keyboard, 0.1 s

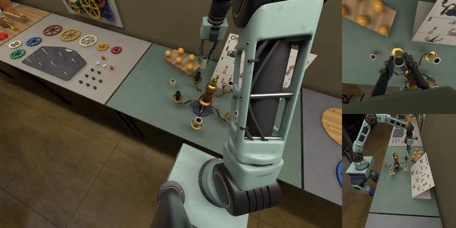R 175 465 544, 0 100 -1, 100 0 -5, 33. Base. Camera 683, 0 90 44, 100 0 0

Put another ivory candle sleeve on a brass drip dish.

> a4 r1 x6
